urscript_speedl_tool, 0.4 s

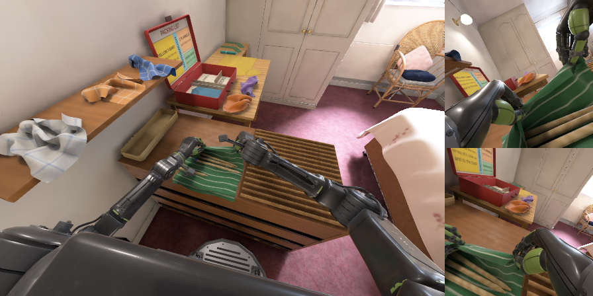R 61 508 429, -27 93 27, 30 -18 94, 0, tips 15 45 122, 22 56 125, 4 54 124, -13 52 122, -28 53 110. L -96 556 473, 45 71 54, -23 67 -70, 0, tips 15 -39 125, 21 -52 126, 4 -50 126, -13 -48 122, -28 -49 109. Base. Head 12 50. Camera 1314, 0 77 64, 100 0 0

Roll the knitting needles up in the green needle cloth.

speedl(in_tool([0.000, 0.000, 0.000, 0.00, 0.00, 0.00]), a=5) # right
rq_move(255) # right
set_thumb([0.000, 0.000, 0.000]) # right
set_index([0.000, 0.000, 0.000]) # right
set_middle([0.000, 0.000, 0.000]) # right
set_ring([0.000, 0.000, 0.000]) # right
set_little([0.000, 0.000, 0.000]) # right
speedl(in_tool([0.001, 0.000, 0.001, 0.00, 0.00, 0.00]), a=5) # left
rq_move(255) # left
set_thumb([0.004, -0.034, -0.015]) # left
set_index([-0.003, 0.019, -0.007]) # left
set_middle([-0.001, 0.007, -0.003]) # left
set_ring([0.000, 0.000, 0.000]) # left
set_little([0.000, 0.000, 0.000]) # left
set_base([0.000, 0.000, 0.000])
set_head([0.00, 0.00])
